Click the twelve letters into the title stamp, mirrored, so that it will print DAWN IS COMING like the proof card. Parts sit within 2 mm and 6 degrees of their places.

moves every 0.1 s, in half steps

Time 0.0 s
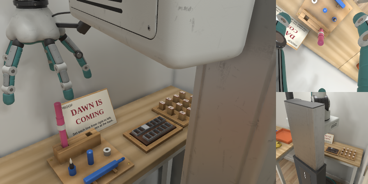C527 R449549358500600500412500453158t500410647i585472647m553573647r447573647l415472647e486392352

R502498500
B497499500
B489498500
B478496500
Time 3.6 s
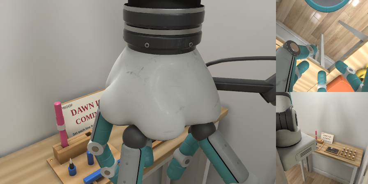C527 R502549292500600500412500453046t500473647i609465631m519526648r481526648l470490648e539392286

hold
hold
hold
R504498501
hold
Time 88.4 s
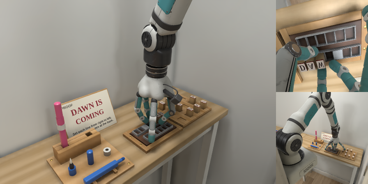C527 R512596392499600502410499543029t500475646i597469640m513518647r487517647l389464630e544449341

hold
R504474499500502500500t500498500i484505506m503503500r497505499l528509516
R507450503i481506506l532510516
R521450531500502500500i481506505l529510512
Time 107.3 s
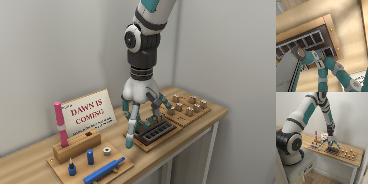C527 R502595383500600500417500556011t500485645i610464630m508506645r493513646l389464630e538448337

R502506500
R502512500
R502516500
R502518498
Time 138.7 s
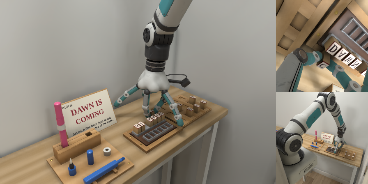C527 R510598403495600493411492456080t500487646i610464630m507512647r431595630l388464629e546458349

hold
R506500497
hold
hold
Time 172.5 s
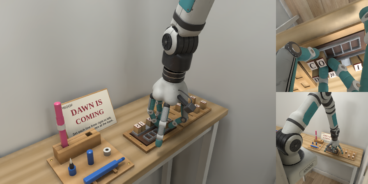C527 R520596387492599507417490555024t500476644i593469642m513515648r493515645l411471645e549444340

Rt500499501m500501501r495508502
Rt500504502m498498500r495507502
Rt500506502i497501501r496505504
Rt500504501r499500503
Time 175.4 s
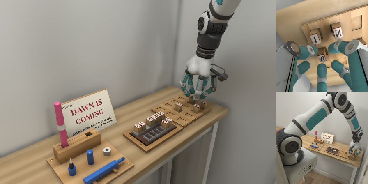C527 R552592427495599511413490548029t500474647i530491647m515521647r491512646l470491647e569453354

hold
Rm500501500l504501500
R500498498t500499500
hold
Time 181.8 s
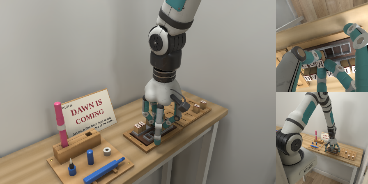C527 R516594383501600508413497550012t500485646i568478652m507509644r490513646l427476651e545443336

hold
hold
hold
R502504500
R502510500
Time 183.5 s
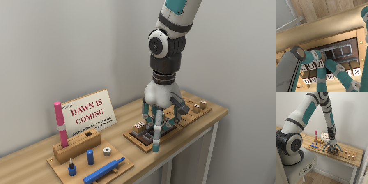C527 R516596383501600508414496550013t500484646i597469640m508510645r490512645l397467636e544444337

Rt500490500i490503506m505506500r496506500l512504508
Rt500488499i490503507l512504508
Rt500489498i490503507m505506500r496506500l512504508
Rt500495500i494502503m504506500r495508501l510503505
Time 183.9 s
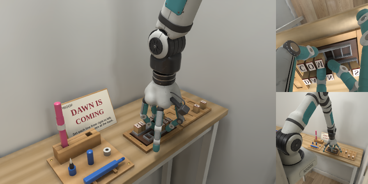C527 R516596383501600508413497550027t500474645i590471645m512516645r488514644l407470643e544444337

Rt500502501m502504500r495508502
Rt500505501m501502500r495507503
Rt500505501r497504504
Rr500500503
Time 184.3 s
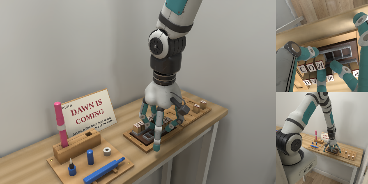C527 R516596383501600508413497550029t500477646i585472647m514519645r487516644l414472646e544444337

Rr502497501
R502500502r502497501
Rr501498501
Rr500500501
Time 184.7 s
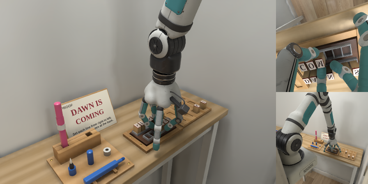C527 R516596383500600508413496550026t500478646i585472646m514519645r489513646l414472646e544444337

R504496497t500496501i498501500m502502502r500502501l503501501
R504476497i495502500l506502500
R508454503500500502500i492503500l509503500
R531452522t500498500i491503500l510503500
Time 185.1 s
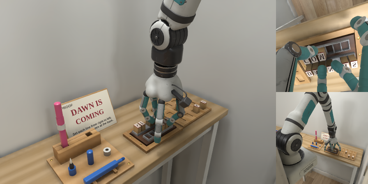C527 R517590384500600508413496550031t500474647i578475647m515521646r489515647l422475647e546441335

R559466542500498502500i490503500l510503500
R577484558500498502500i490503500l510503500
R584494565502500502500i490503500l510503500
R584498567502500502500i490503500l510503500
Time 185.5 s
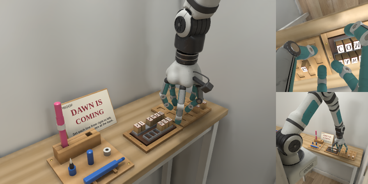C527 R534587397498600509413494549031t500473647i566479647m515521646r489515647l434479647e556439339

R584498565502500502500i489503500l511503500
R586498564502500502500i489503500l511503500
R584498563502500502500i489504500l511504500
R575504558502500502500i489504500l511504500
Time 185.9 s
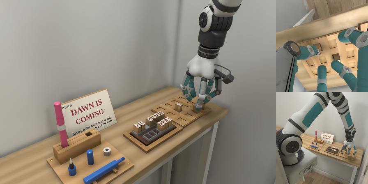C527 R552587411496599510413492549031t500473647i553483647m515521646r489515647l447483647e567442345

R563512548502498502500i489504500l511504500
R543522532i489504500l511504500
R525528517502500502500i489504500l511504500
R509520505i489504500l511504500
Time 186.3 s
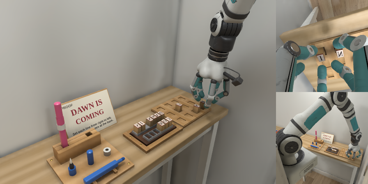C527 R560592418495599511413490548031t500473647i540487647m515521646r489515647l461487647e572447351

Ri489503500l511503500
Ri489503500l511503500
Rt500501499i497501499m499499499r496505499l502500499
Rt500501500i493502500m500501500r495506500l506502500
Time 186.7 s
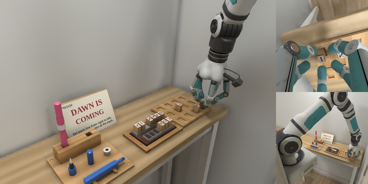C527 R560592418495599511413490548032t500474646i530490647m515520646r488517646l470490646e572448351

Rt500500501
Rt500499500
hold
hold
R494504503t500504500i496501500m499498501r503497500l504501500
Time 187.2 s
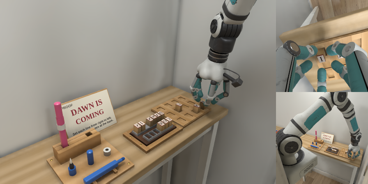C527 R560592418495599511413490548037t500473646i525492647m515521646r484521647l474492647e572448351

R491512505t500508501i493502500m496495501r505494500l507502500
R492520503t500511500i490503500m494492500r506492500l509503500
R498522500i494502500m493491500r503495500l511504500
R500514498t500505499i494502499m496494499r504495499l506502499
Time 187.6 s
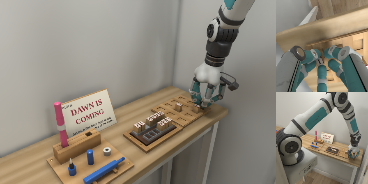C527 R558596419495599511413490548019t500483647i517494647m510515647r489515647l483494648e571451353

R502504498t500501499i497501498m499498498r502497498l502501498
Rt500511494i484505490m492488490r511485489l514505490
Rt500520487i474509480m485479481r517475479l526509480
Rt500522485i473508480m483478480r518473477l527509479
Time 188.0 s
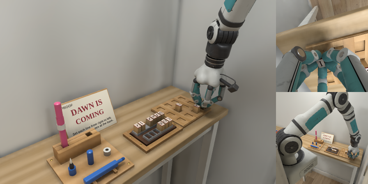C527 R558597419495599511413490548013t500485646i512496644m508509644r491514646l486496645e571452353

R500494498t500519488i478506485m486483485r515476481l524507483
R500484498t500520487i478506484m485483484r516475480l525508482
R502472498i477506484m485482484r516474479
R500460498
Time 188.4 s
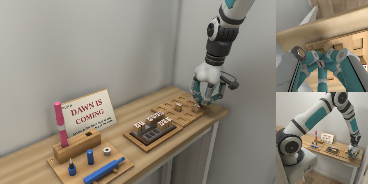C527 R558594419495599511413490548012t500485645i511497644m508509644r492514646l486496645e571449352

R495454495498502500500
R474462475498502498500m484483484
R449476455
R433488443
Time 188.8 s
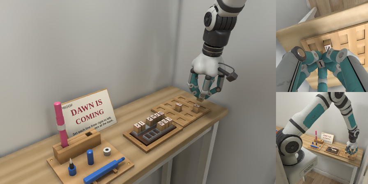C527 R552586414496599510413491549012t500485645i511497644m507509644r491514646l486496645e568443347

R430496437500502500500
R428498437m484484484r515473479l525507482
R428498437500502498500
R428498436
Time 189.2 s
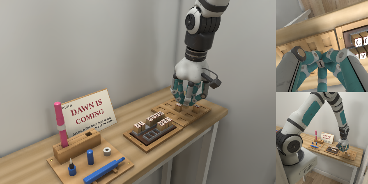C527 R536586400497599511414492550012t500485645i511497644m507509644r491513646l486496645e559439340

R428498436i478505485m484484485
R430498437498502500500
R433498441
R444500449
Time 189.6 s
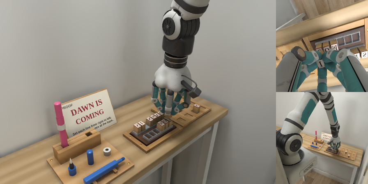C527 R521586387498599510414493551012t500485646i511497644m507509644r491513646l486496645e550437334

R454502458
R469508470498500500500
R483510482
R493506493t500521486i479504485m484485485r515473478
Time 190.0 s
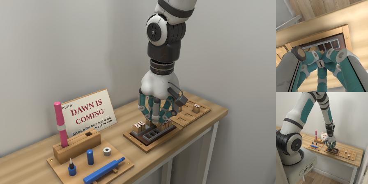C527 R513588380498600509414494551012t500485646i511497644m507509644r491513646l486496645e545438331

hold
hold
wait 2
Rm484486486r515472478l525508483
R504498499
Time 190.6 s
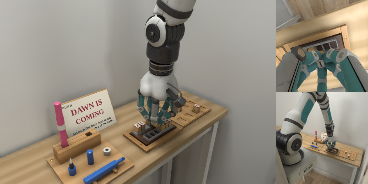C527 R512588380498600509414493551012t500485645i511497644m507509644r491513646l486496645e545438332

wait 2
Ri479503486r515472477l525508482
hold
Ri498499497m500499500l508503494
Ri507498500m500499500l493498500
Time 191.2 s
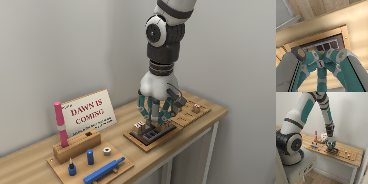C527 R512588380498600509414493551013t500485645i512497644m507509644r491513646l486495645e545438332

Ri507498500m499500499l489497502
Ri517495506m497499498l483494506
Ri517495506m495498497l483494505
Ri517494505m493497497l483494504
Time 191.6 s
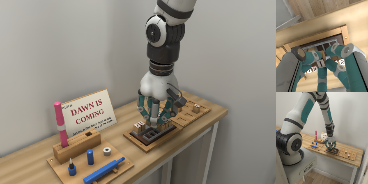C527 R512588380498600509414493551013t500485645i527492649m509510644r491513646l470490650e545438332

Ri517494504m492496497l482494503
Ri518494502m491495496l482494502
Ri518494502m490495496l482494501
Ri518494501m490494495l482494500
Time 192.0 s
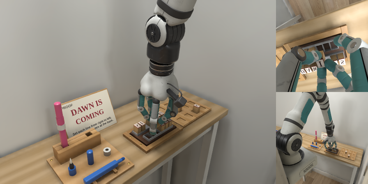C527 R512588380498600509414493551013t500485646i547485652m507510645r490513646l449483653e545438332

Ri518494499m491494494l482494498
Ri518494498m492494493l482494497
hold
R504500501
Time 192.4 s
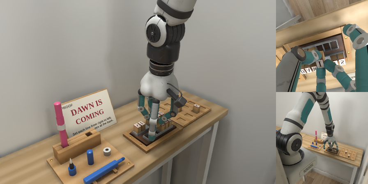C527 R512588380498600509414493551012t500485646i568478651m506509644r489512646l428477650e545438332

R505512503498488498500
R505524505493478497500
R503524504496482499500
R504518501
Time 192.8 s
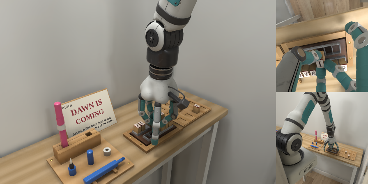C527 R513592381499600506409496542012t500485646i571477651m506509644r489512646l426476650e544442335

R504512499500500500500
R502508500
hold
hold
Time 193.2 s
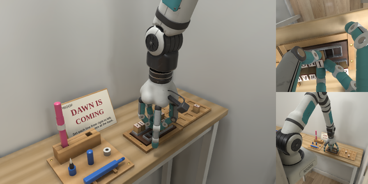C527 R513594381499600506409496542012t500485646i571477651m506509644r489512646l426476650e543443336

hold
R502506500
R502510500
R502512498
R502514498
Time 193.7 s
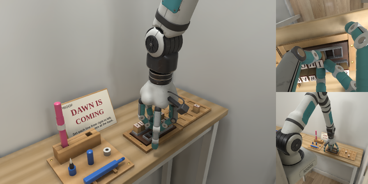C527 R513595381499600506409496542012t500485646i571477651m505509643r489512646l426476650e543444336

R504516499
R504516499i516495495m502500501l482494494
Rm503501502
Ri514495495m503501502l483495493
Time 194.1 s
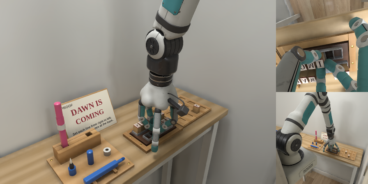C527 R513596381498600507409495542013t500484646i582474648m508509644r489511645l413472646e543444336

R502508500i511496494l488496493
R502500500i510497494m499500500l490497493
Ri510497494m498499499l490497493
hold
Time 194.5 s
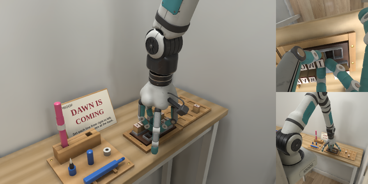C527 R513596381499600507409496542013t500484646i594470641m508510645r490512645l400468638e543444336

hold
Rt500490500i490503506m505506500r498503500l513504508
Rt500488499i490503506r497504500
R504500497t500490498i490503506m505506500r496506500l514504508
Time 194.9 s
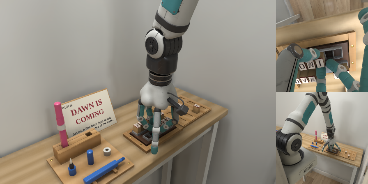C527 R513596381499600507409496542021t500478645i590471644m511513645r489511644l405469642e543444336

Rt500494500m504506500r495508502l509503505
Rt500502501m502504500r496508503
Rt500504501m501502500r496507504
Rt500505501r499503503
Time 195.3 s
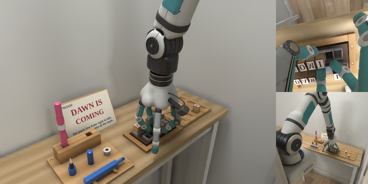C527 R513596380499600507409496542028t500475645i586472647m514518645r488514644l414472647e543444336

Rr502499502
Rr503497501
Rr503497501
Rr502499501
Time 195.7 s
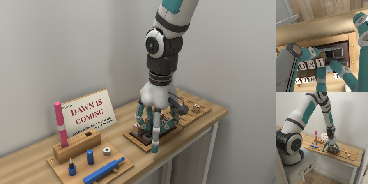C527 R513596381498600507409496542024t500478646i585472647m514518645r490512646l414472647e543444336

Rr501500500
R504498497t500496501i499500500m501503502r501502500l502501500
R504476497i495501500l505502500
R508454503500502500500i492502500l508502500
R531452522502504502500i491503499l509503499
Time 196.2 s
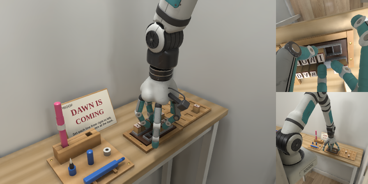C527 R513591381499600507409496542029t500474647i580474647m515520646r491513646l420474647e545441334

R559466542i491503499l509503499
R572482552500502502500i490503499l509503499
R575494556502504502500i490503500l510503500
R577498556502504502500i490504500l510503500
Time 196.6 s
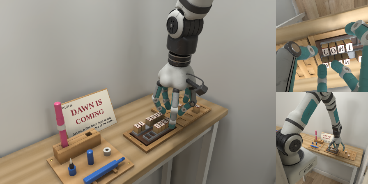C527 R527586392497600508411494544029t500474647i568478646m515521647r491513646l432478646e554438337

R577498556502504502500i490504500l511503500
R577498556502504502500i489504500l511504500
R574500554502504502500i489503500l511504500
R566506549i489503500l511504500
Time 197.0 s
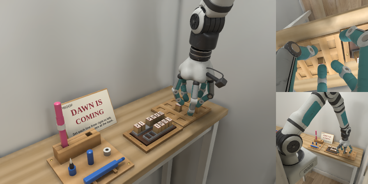C527 R543586404496599509412492547029t500474647i555482646m515521647r491513646l445482646e564440343

R554514541502502502500i489503500l511503500
R536522527i489504500l511503500
R520526513502502500500i489504500l511504500
R508518503502502500500i489504500l511504500
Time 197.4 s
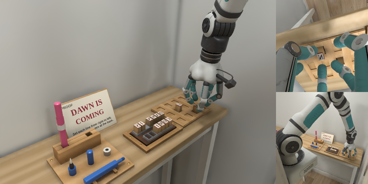C527 R552591411495599510413491548029t500474647i542486646m515521647r491513646l458486646e568445348

Ri489504500l511504500
Ri489503500l511503500
Rr498502500
Ri493502500r494508500l507502500
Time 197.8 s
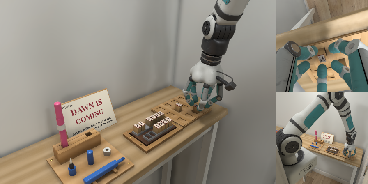C527 R552592411495599511413490548030t500474647i530490647m515521647r490514646l470490647e568445348

hold
hold
R500498498
hold
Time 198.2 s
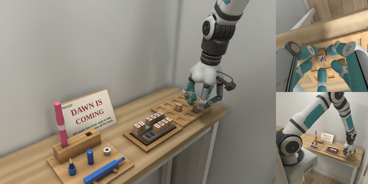C527 R552592411495599511413490548035t500474647i526491647m515521647r485521646l475491647e568445348

hold
hold
R496506503t500504500i497501500m498497500r502497500l503501500
R491514505t500508500i494502500m496495500r504495500l506502500
R492522503t500510500i491503500m494492500r505492500l509503500
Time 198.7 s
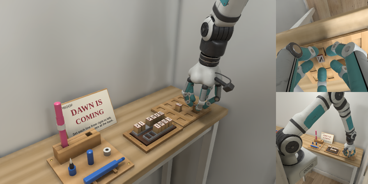C527 R551594412495599511413491548030t500478647i523492647m514519647r486519647l477492647e567447349

R498522500t500506500i489504500r506491500l511504500
R502514498t500506500i495502500r503496500l505502500
Rt500501499i495502499m497496499r500500499l501500499
Rt500512494i487504492m492489492r509487491l513504492
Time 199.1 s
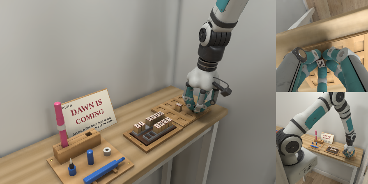C527 R551597412495599511413491548017t500484648i515495647m509512647r490516648l484495647e567449351

Rt500520487i476508482m485480482r516476480l525508482
Rt500520487i477507482m486480482r517475480l526509482
R500494500t500515491i485504490m490488490r512481487l519506488
R500482500t500515491m490488490r512480486
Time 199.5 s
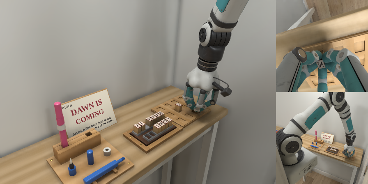C527 R550597412495599511413490548012t500486646i511497644m507509644r491514646l486496646e567449351

R502472498i485504490m489487490r512479486l520506487
R499460496i484504490
R493452491
R470460472500502498500
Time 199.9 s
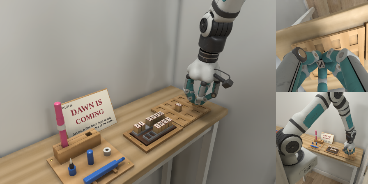C527 R550589411495599511413490548013t500485646i511497644m507509644r491514646l486495646e567443347

R445478451
R428492437498500498500
R424496434i485504490m489488489r511479485
R422498432500500498500
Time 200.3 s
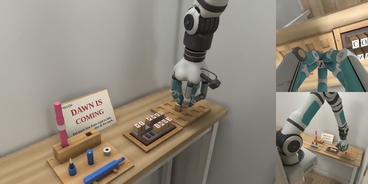C527 R535586399497599510413492549013t500485646i511497644m507509644r491514646l486495646e559439340

R422498432
R422498432498500498500t500516490m489489490
R426498436
R438500446
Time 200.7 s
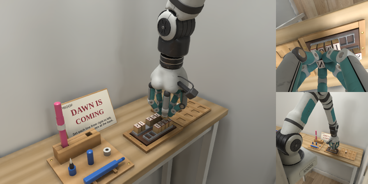C527 R518586385499600510413494549012t500485646i511497644m507509644r491514646l486495646e548437333

R451502456i485503490r511478485l520507487
R467506468498498500500m488489490
R481510480
R493508491t500517490i485503491
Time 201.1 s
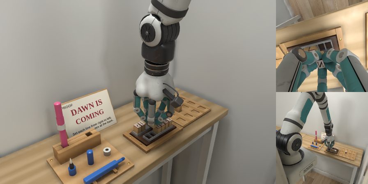C527 R509588377499600509413495549012t500485646i511497644m507509644r491514646l486495646e543438330

hold
hold
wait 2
Ri486503491m489490491r511477484
hold
